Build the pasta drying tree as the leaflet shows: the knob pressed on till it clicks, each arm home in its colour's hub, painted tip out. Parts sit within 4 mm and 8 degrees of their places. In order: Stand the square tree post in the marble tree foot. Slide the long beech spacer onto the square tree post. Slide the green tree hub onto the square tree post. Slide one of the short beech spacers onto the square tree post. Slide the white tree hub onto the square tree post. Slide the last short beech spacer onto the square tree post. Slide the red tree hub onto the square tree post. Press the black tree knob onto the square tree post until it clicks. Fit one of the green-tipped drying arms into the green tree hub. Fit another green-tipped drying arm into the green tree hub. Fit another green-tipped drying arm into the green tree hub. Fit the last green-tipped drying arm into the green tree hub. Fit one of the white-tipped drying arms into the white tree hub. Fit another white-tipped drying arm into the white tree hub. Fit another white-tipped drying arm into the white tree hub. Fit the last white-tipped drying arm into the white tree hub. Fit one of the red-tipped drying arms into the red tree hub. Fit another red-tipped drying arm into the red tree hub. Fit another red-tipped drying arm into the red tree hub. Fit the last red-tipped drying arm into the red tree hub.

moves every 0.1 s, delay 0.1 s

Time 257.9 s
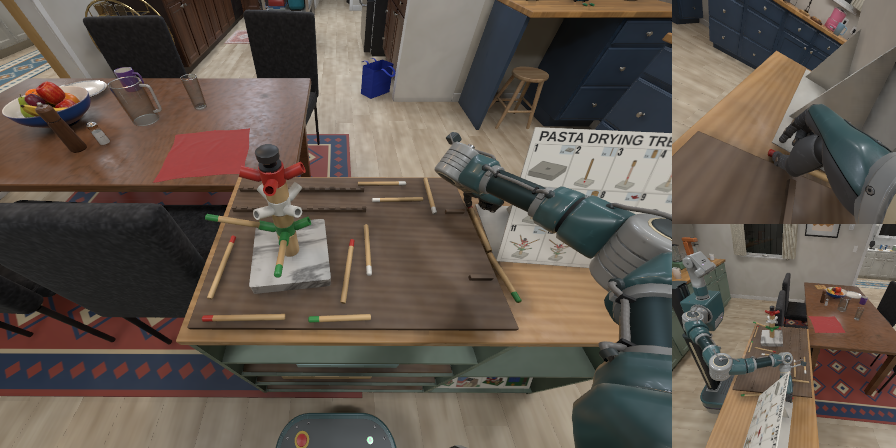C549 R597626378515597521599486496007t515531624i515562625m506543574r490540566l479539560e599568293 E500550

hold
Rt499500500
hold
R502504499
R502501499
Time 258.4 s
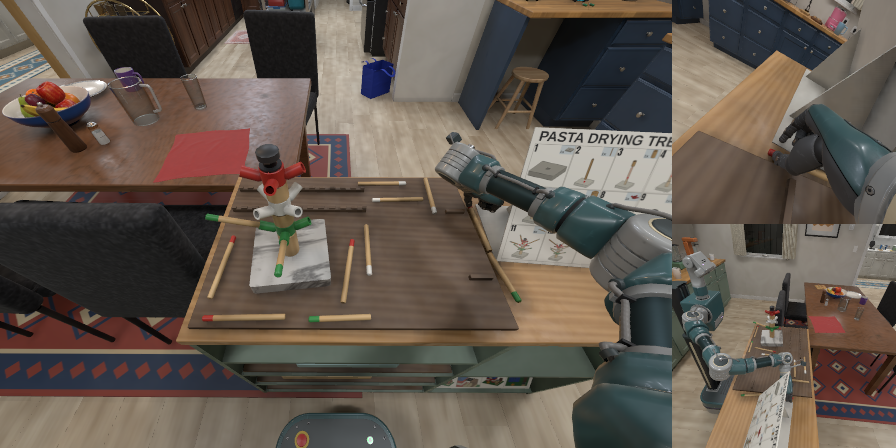C549 R597626378514597521599486496007t515531624i515562625m506543574r490540566l479539560e599568293 E500550

R504499498
R507498498
R509498498
R510499498
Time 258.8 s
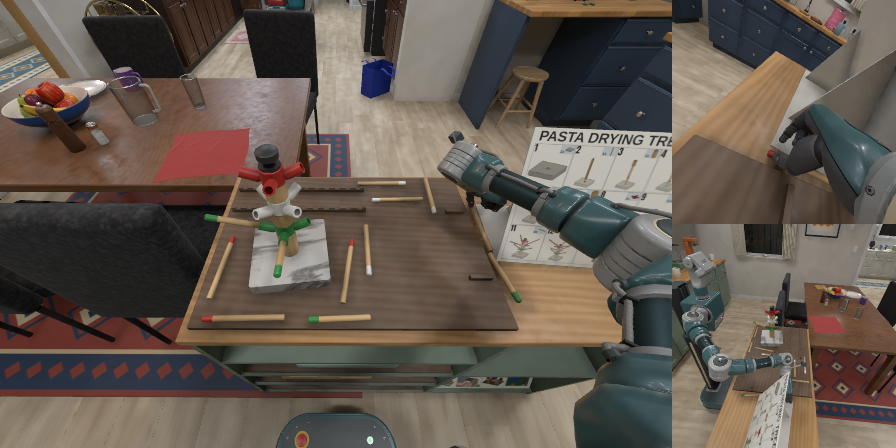C549 R598626377514597521599486496008t515530624i515562625m506543574r490540566l479539560e599568292 E500550

R508497498
R505493499
R498490499
R489489499
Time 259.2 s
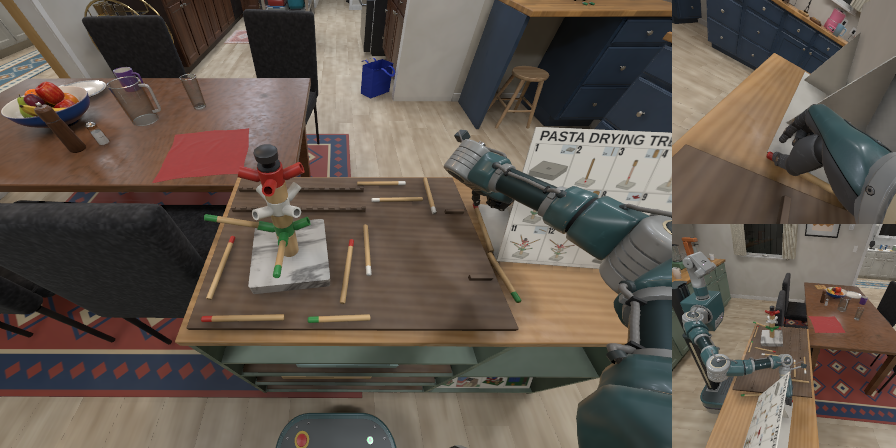C549 R601624377515597520599486496008t515530625i515562625m506543574r490540566l479539560e600567291 E500550

R486492499
R490495500
Rt501500500
hold
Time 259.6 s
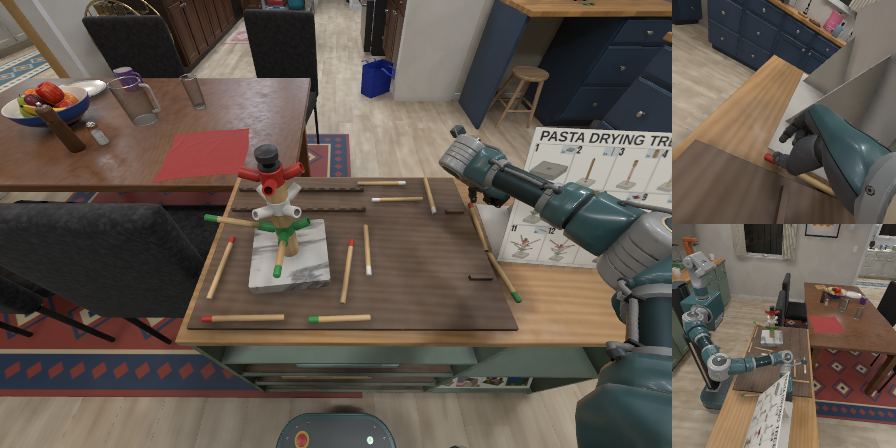C549 R598622377515597521599485496007t514531624i515562625m506543574r490540566l479539560e600567292 E500550

hold
hold
R498504499
R497509499500501500500
R497510499
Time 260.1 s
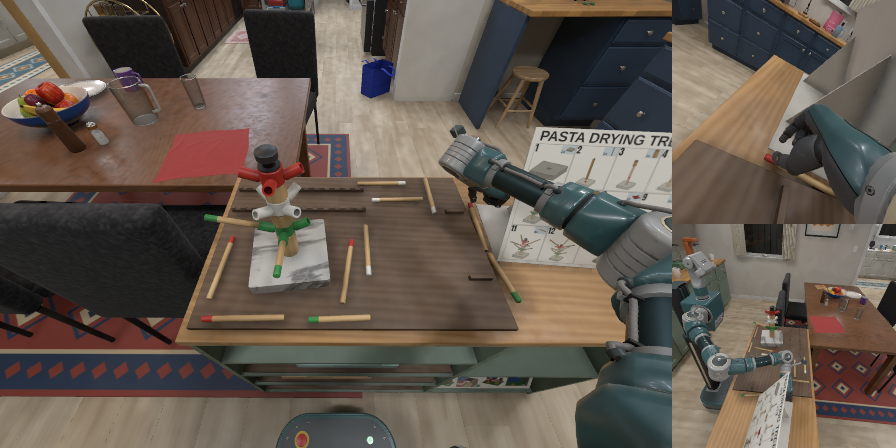C549 R598622377515597521599486496007t515531625i515562625m506543574r490540566l479539560e600567292 E500550

R499507499
R502503499
R504501499
R505499499
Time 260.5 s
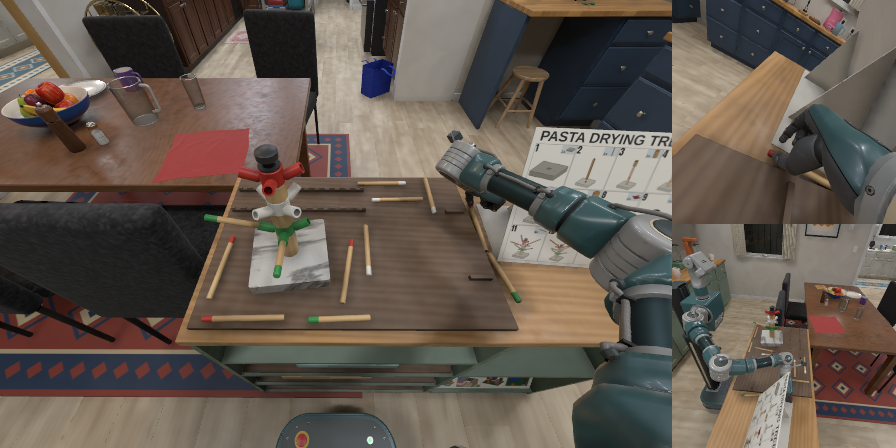C549 R597626377515597520599486496007t515531625i515562625m506543574r490540566l479539560e599568293 E500550

R505498499
R504496499t499501500e502495499
R502493499
R496492499
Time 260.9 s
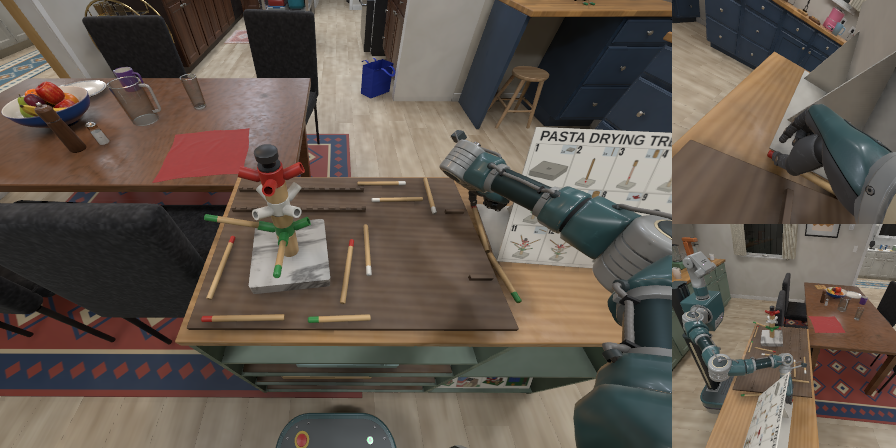C549 R600625377515597520599486495007t515531625i515562625m506543574r490540566l479539560e600568292 E500550

R491492499
R491495499
hold
hold
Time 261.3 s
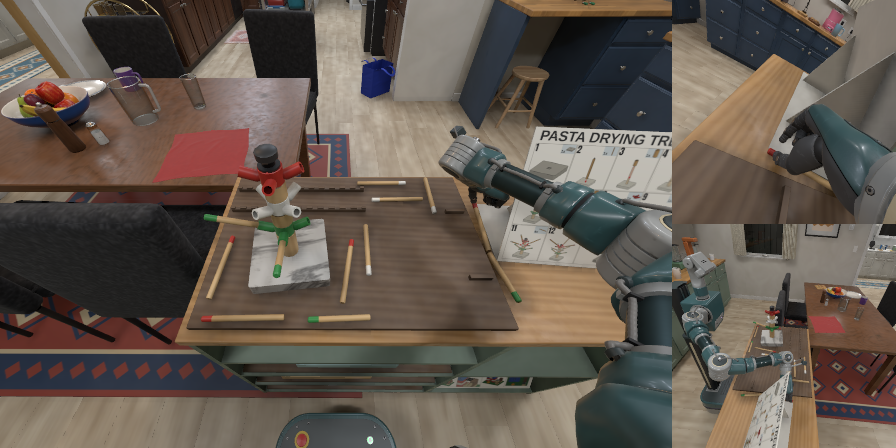C549 R598622377515597520599486495007t515531625i515562625m506543574r490540566l479539560e599566293 E500550

hold
hold
R499504499500506500500
R499508499500511500500
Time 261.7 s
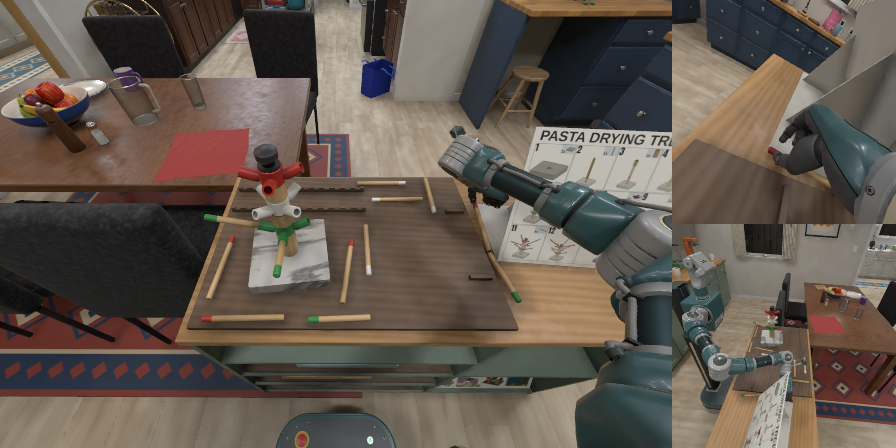C549 R598622377515597520599486495007t515531625i515562625m506543574r490540566l479539560e599566293 E500550

R498511499500509500500
R499509499
R500507499
R500504499
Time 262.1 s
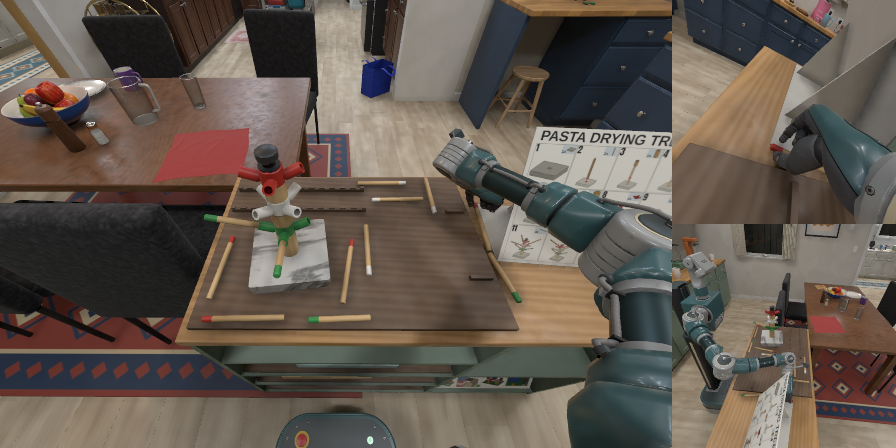C549 R598626377517597519598486485007t515531625i515562625m506543574r490540566l479539560e596569295 E500550

hold
hold
R499500499t501499500
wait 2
Rt500505500i500496500
R499501499
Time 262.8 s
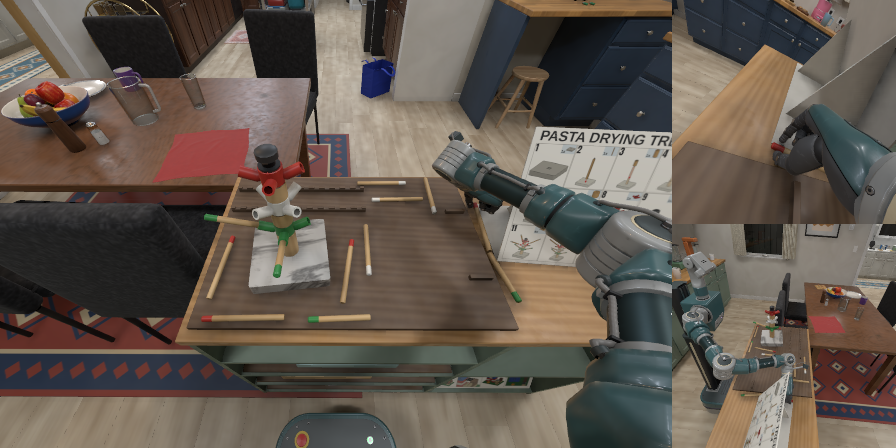C549 R598627377517597519598486485006t515531624i515562625m506543574r490540566l479539560e596569295 E500550

Ri501496500
Rt500505500i501495500
Rt500505500i500501500
Rt500502499i500498499
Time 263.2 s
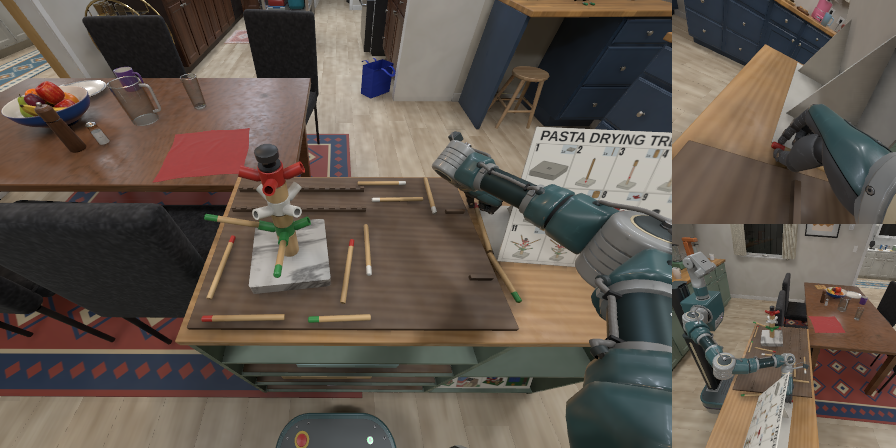C549 R598628377517597519598486485000t515536625i516558626m506543574r490540566l479539560e596569295 E500550

Rt500506497i501493497m500500498r500500498l500500498
R500500501m500500497r500500497l501500497
R500500504502500500500t500507498m500500497
R500499508503500500500m500500497r500500497l501501497
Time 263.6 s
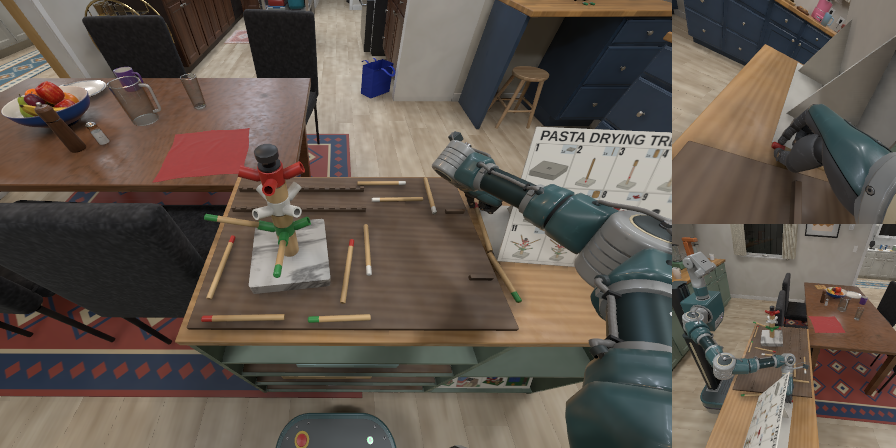C549 R598628378517597519598486485000t515537624i516557625m507544572r490540564l479539558e596569296 E500550

R500500511504500500500m500500497r500500497
R500500515506499502500t501506498m500500497l500500498
R502501518507498506500m500500497r500500497l500500498
R503501520508499508500
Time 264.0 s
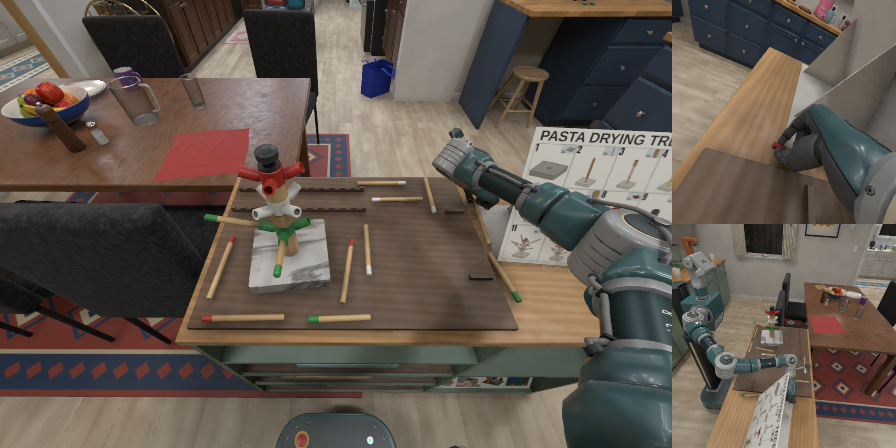C549 R598628383515596525598489485000t515537624i516557625m507544568r490540561l479540555e594570297 E500550

R503501521508502506500m500500497r500501498l500501498
R503501521508505503500e486501511
R506502521508508500500e480502516
R510502520507511498500t502506498m500501499r499501499e475503516
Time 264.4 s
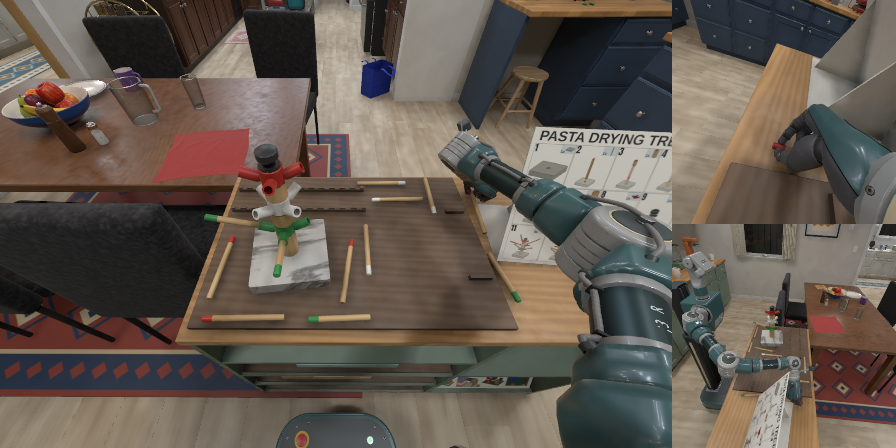C549 R600628392509593535598498481000t515537624i516557625m507544565r490541559l479541553e592571299 E500550

R512502519507512498500e472504517
R512502516506512498500
R510502513505510498500
R508502509504508498500
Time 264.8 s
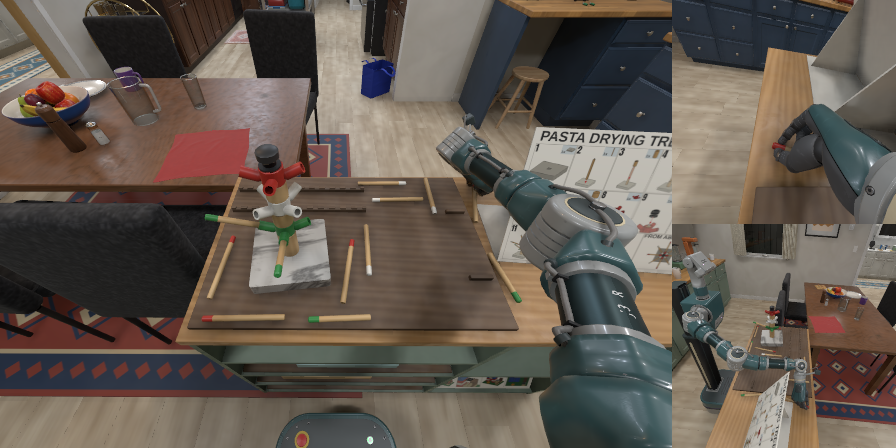C549 R605628400517590541594498465000t516537624i516557625m507545565r490542558l478541553e582571306 E500550

R506501507502506499500
R505501504501504499500
hold
hold
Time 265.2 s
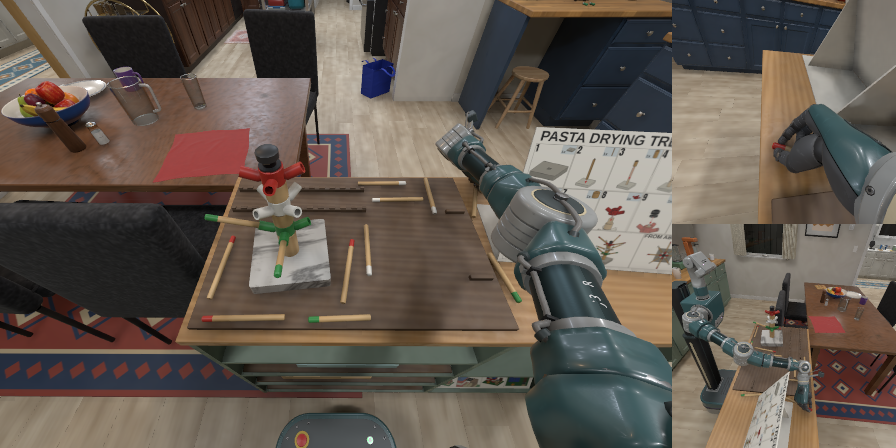C549 R607628403521588542591498459000t516537624i516557625m507545565r490542558l478541553e573572310 E500550

hold
Rt500503499i500497499
Rt500501500i500500501
Rt500499500i500501500
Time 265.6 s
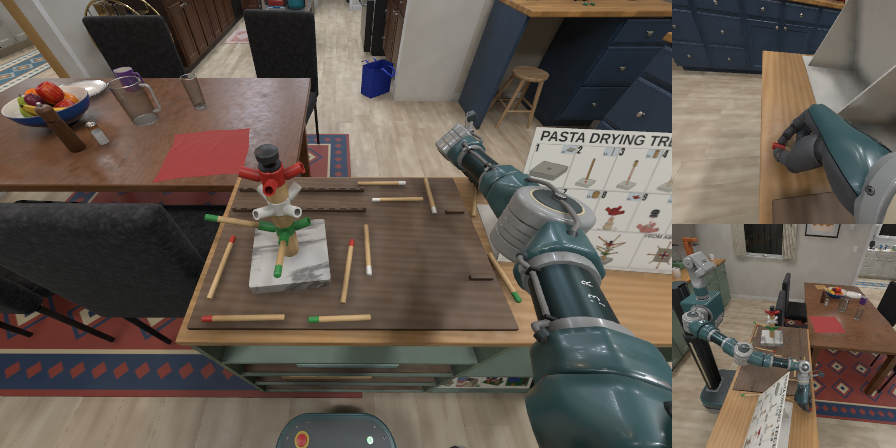C549 R607628403521588542591498459000t516536624i516558625m507545565r490542558l478541553e573572310 E500550

Rt500498500i500501500
Rt500497500i500502499
hold
hold
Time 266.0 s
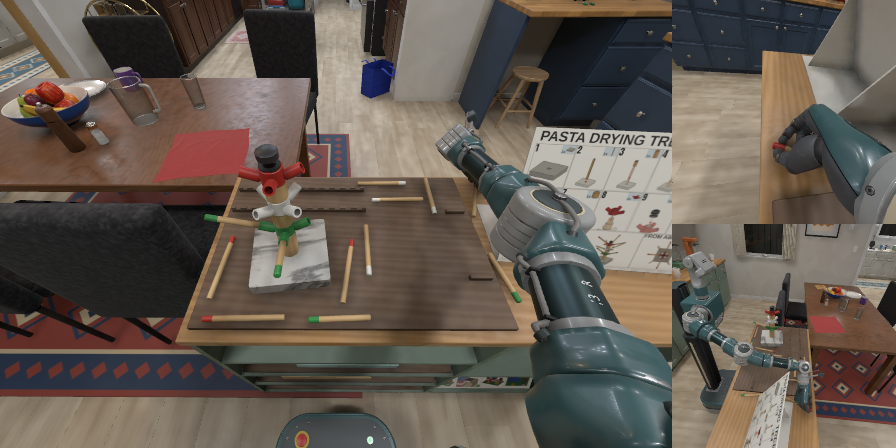C549 R607628403521588542591498459002t516535623i516560625m507545565r490542558l478541553e573572310 E500550

hold
R495493496t500497500
R488480493499498500500
R475472486499496500500m500500502r500500502l500499501
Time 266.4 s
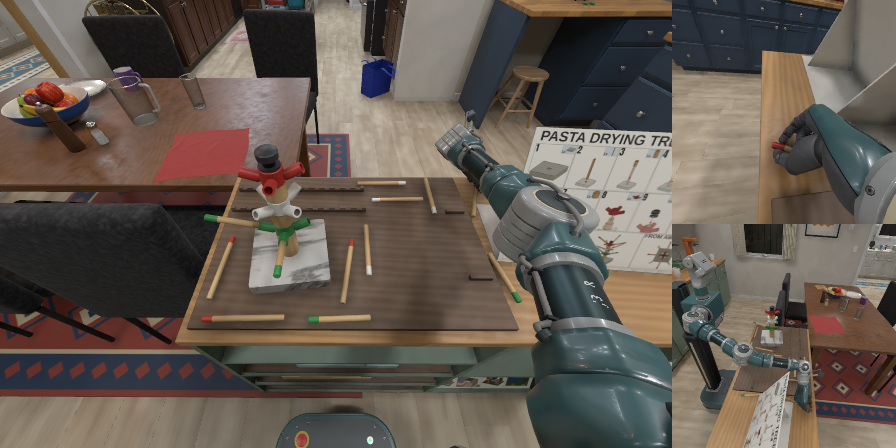C549 R606627402521588542591498459005t516533623i516561625m507545565r490542558l478541553e573572310 E500550

R461474476499495501500t499499501i499501501r500500503l500499504
R453481467498493501500t499499501i499502501m500497505r500500504e530495483
R452486460498492501500m500499504r500500504e528495483
R458490452498491500500r500500502l501500502
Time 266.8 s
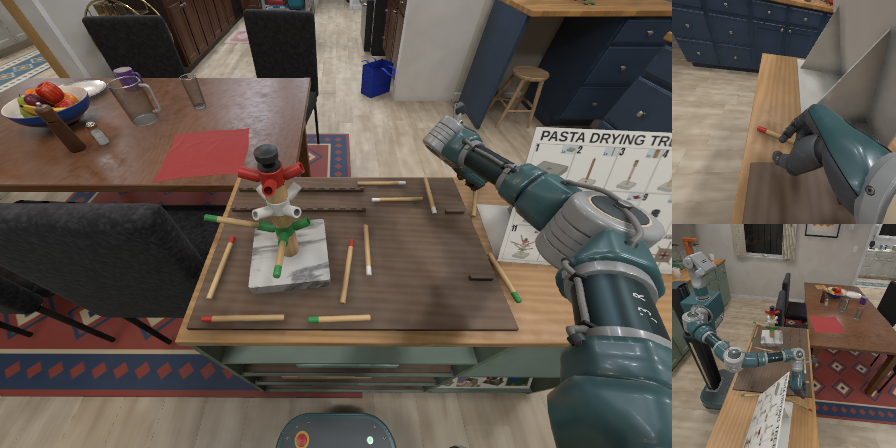C549 R591618393517589542594498467006t515531624i515562626m507543568r490541562l478540556e586569304 E500550

R467493444497490501500m500500502r500500502
R479495438497490501500m499500502r500500502l500500502
R489496436497490501500m499500502l500500502e536496464
R495499434496489501500m500500502e535493461
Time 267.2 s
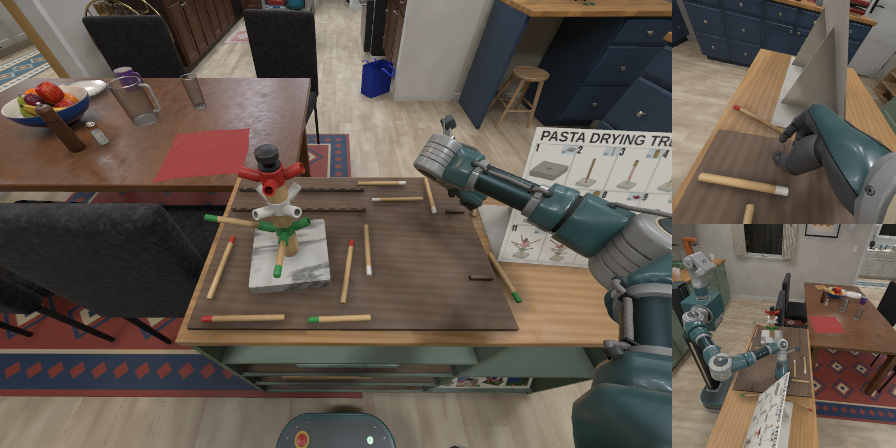C549 R579615371511590542598498480007t515531624i515563626m506543571r490541564l478540558e599568293 E500550

R498499434496489501500m500500502r500499501
R500500433496489501500m500500502l501499501
R501500434497490501500m500501502
R504502435497490501500
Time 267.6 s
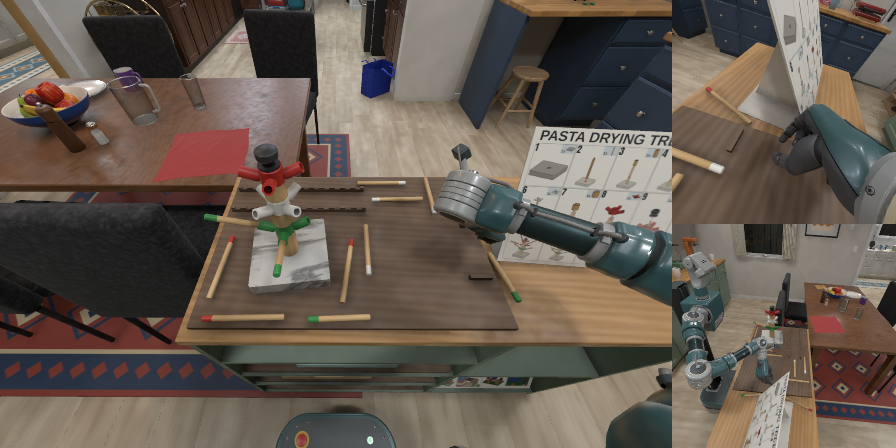C549 R578615345504592539600498495007t515531624i515563626m506543573r490541566l479539560e612565276 E500550

R509504436497491500500
R518507440497491500500
R529510449497492500500
R535512462498494501500
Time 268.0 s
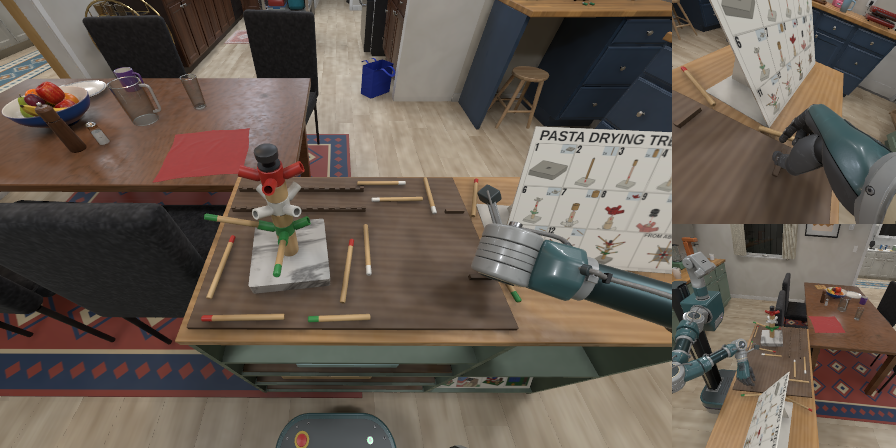C549 R583618321498593536600499507007t515531624i515563626m507544574r490540566l479539560e621561254 E500550

R534511475499496500500
R525508486499497500500
R513504494
hold
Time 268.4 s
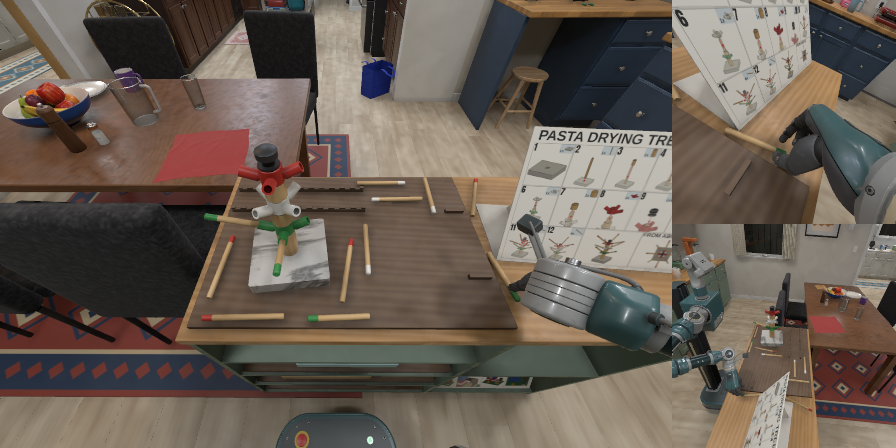C549 R595622312496594534599500513007t515531624i515563626m507544574r490540566l479539560e624552233 E500550

hold
hold
hold
R499506500
R499512501
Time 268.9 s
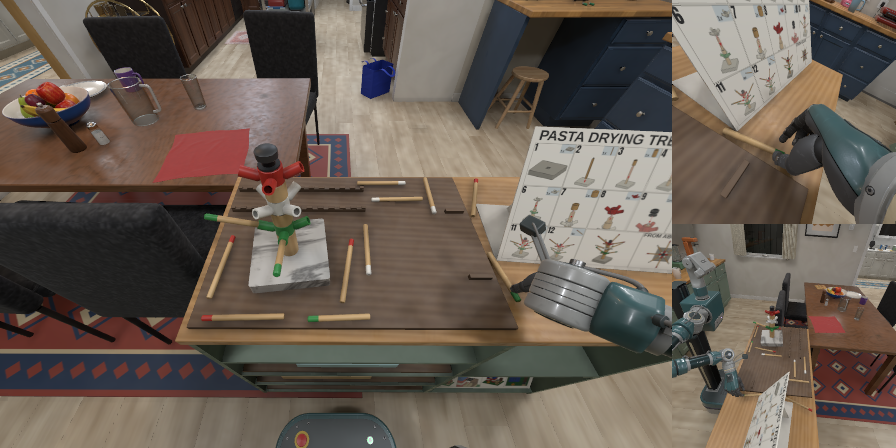C549 R596622311496594534599500513007t515531624i515563626m507544574r490540566l479539560e624552232 E500550

R499514500
R500510500
R499508499
R499507499
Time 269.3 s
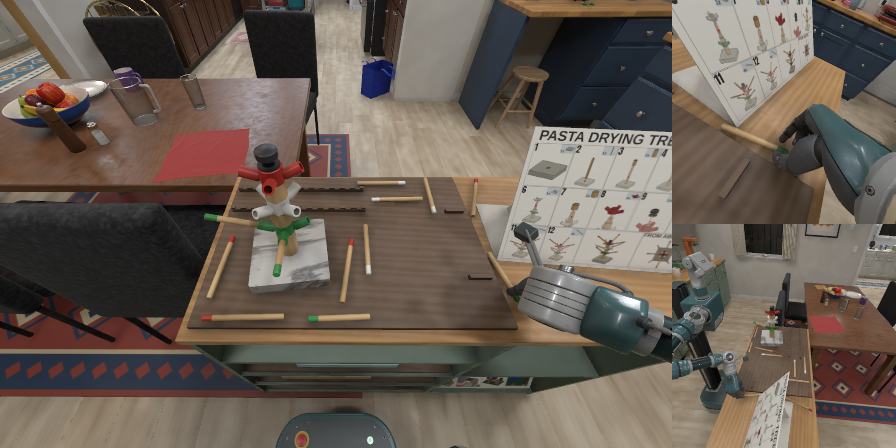C549 R596627312496594534599500513007t515531624i515563626m507544574r490540566l479539560e624553234 E500550

R499505499
hold
hold
Rt500505500i501494500
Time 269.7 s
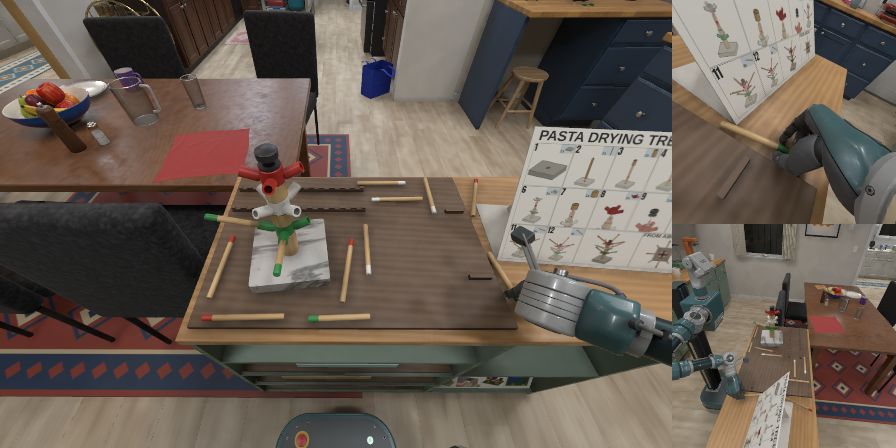C549 R596629312496594534599500513007t515531624i515563626m507544574r490540566l479539560e624553235 E500550

hold
Rt500505500i501494500
Rt500505500i501494500
Rt500504499i501496499l500500499
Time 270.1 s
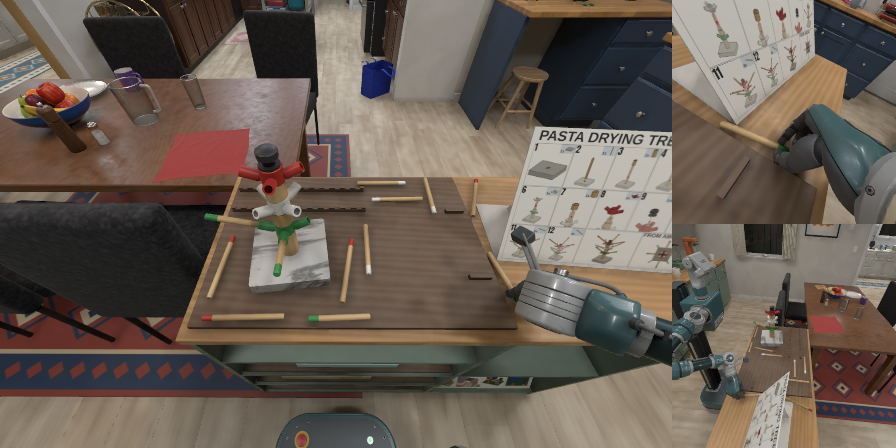C549 R596629312496594534599500513002t516534625i516558626m506544574r490540566l479539560e624553235 E500550

Rt500508497i501492497m500500497r500500498l500500498
Rr500500497l501500497
Rt500510497i501491497m500500497
Rm500500497r500500497l501501497
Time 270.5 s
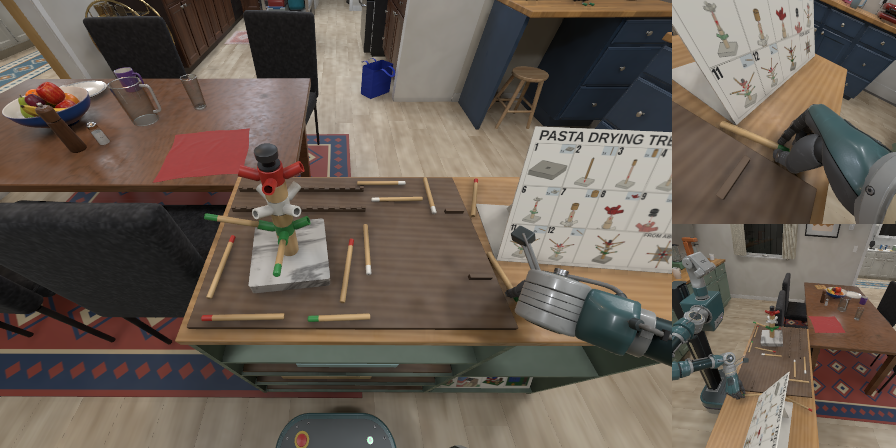C549 R596629312496594534599500513000t516535624i516556626m507544572r490540564l479539558e624553235 E500550

Rm500500497r500500497
hold
R499500499m500500497r500500497l500500498
R500500497
R501500494500498500500
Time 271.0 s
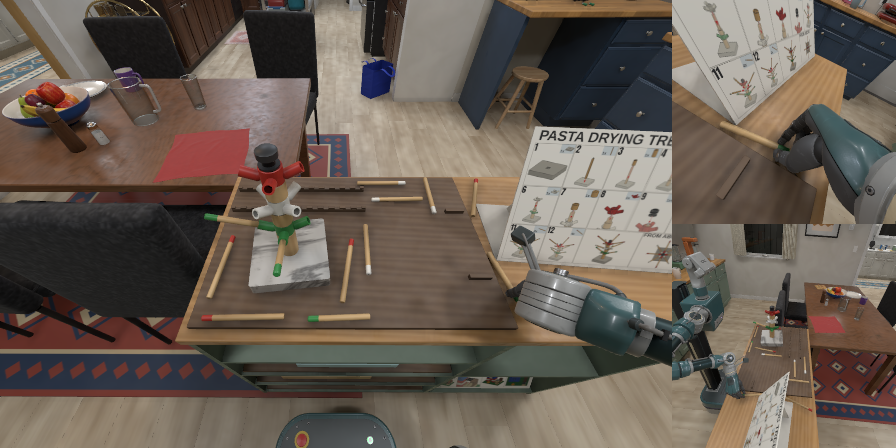C549 R596629312496594534599500513000t516535624i516556626m507544568r490540560l479540555e624553235 E500550

R502500490500496500500m500500497r500501498l500501499
R504500487500495500500
R508500485500494500500
R512499486500493500500e496487471
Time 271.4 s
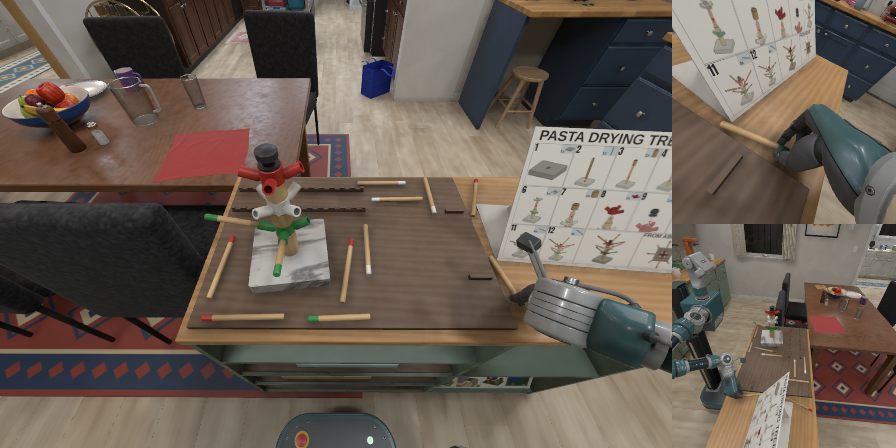C549 R597629309494594534599500517000t516535624i516556626m507544565r490541558l478540553e624551230 E500550

R514499489500493500500
R516499493501493500500
R517500494500492499500t500507499i501493498m500500501r500501500
R517499495500492499500t501506499m500500502r500501501
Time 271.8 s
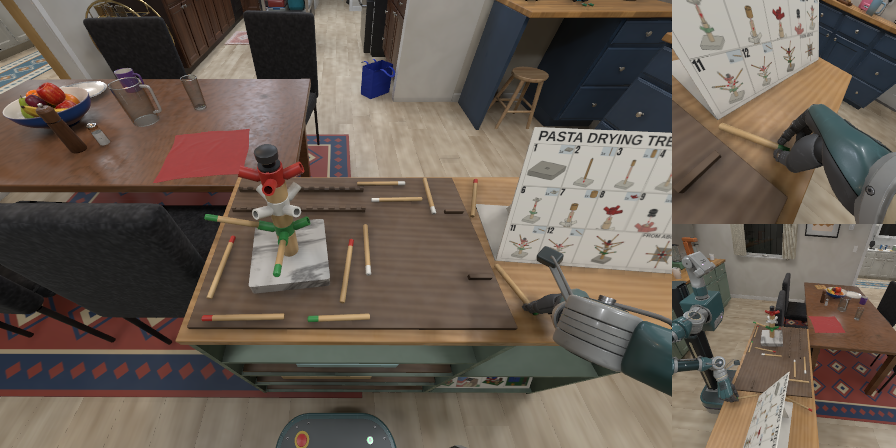C549 R602629304491594533596500527000t515535624i516556626m507544564r490541558l478541553e622546220 E500550

R515499497500494500500i501494498r500500502l501500501
R511499498500496500500m500500502
R506499499l500500501
R501500499500499500500
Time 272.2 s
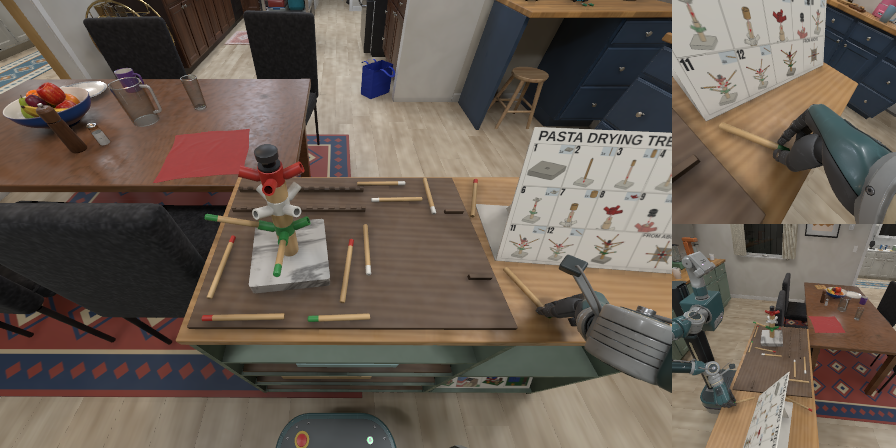C549 R609629303488594532594500535000t515535625i516556626m507544566r490541559l479541554e620542213 E500550

R499500500
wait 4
R499501501
hold
hold
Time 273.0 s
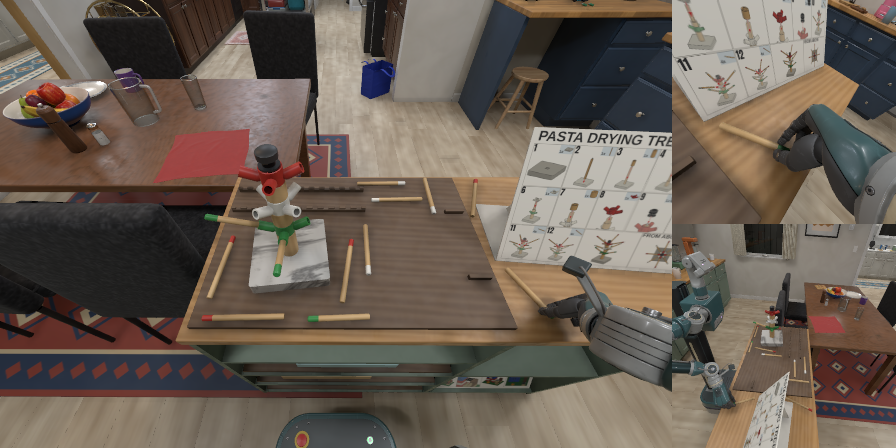C549 R609629303488594532593500536000t515535625i516556626m507544567r490541560l478541554e620541213 E500550

hold
Rt500503499i500497499
Rt500501500i500500501
Rt500499500i500501500
Rt500498500i500501500
Rt500497500i500502499
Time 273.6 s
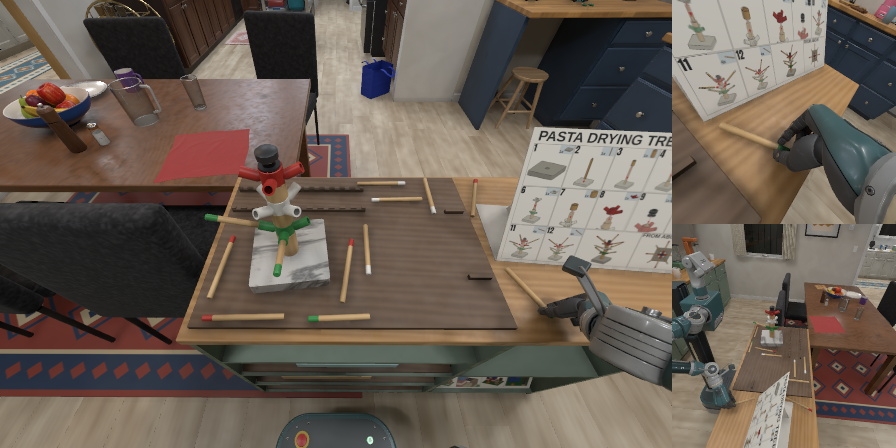C549 R609629303488594532593500536002t515534625i516558627m507544567r490541560l478541554e620541213 E500550

Rt500496500i500503499
Rt500494500i499506499m500500502r500500502l500500502
Ri499504500
Rm500501503
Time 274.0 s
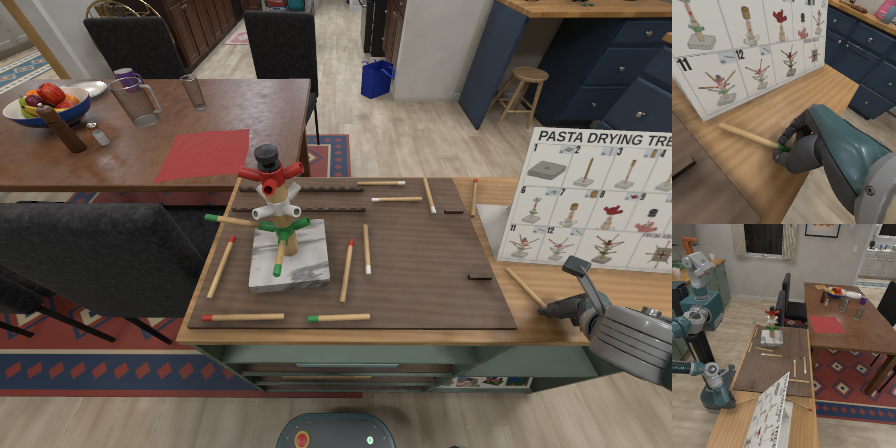C549 R609629303488594532593500536005t516532625i516560625m507544568r490541560l478540554e620541213 E500550

Rm500500502r500500502l500500502
R499498500t499498500m499500502
R499494500m499500502r500500502
R499488500t499500500m500500502r500500502l500500501
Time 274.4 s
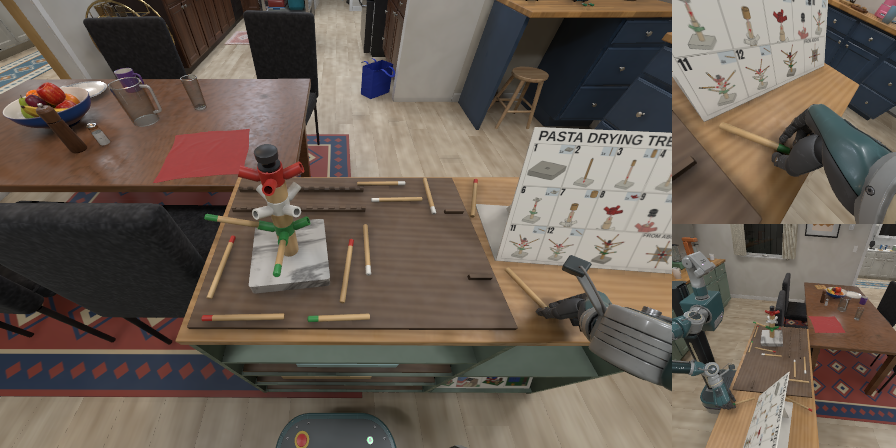C549 R609629303488594532593500536010t515528625i515563626m506544571r490541563l478540557e620541213 E500550

R499481499t500502500m500500502
R499482499r500500502
R499489500t500502500m500500502r500499502l501499502
hold
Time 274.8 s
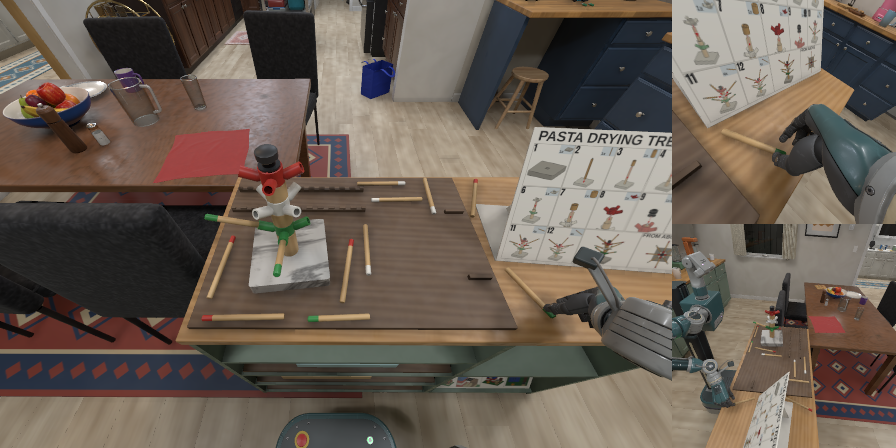C549 R609623303488594532593500536009t515530625i515563626m506544573r490541565l478540558e619539210 E500550

Rm500499501l501499501
hold
R498498501
R495487508500498500500
R491476515500497500500
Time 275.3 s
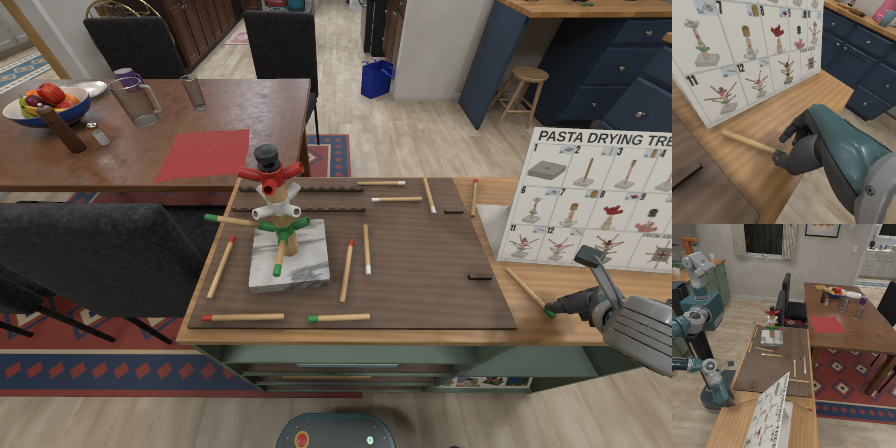C549 R609623303488594532593500536008t515530625i515563626m506543574r490540566l479539559e619539210 E500550

R492480512500497500500
R496491505
hold
hold
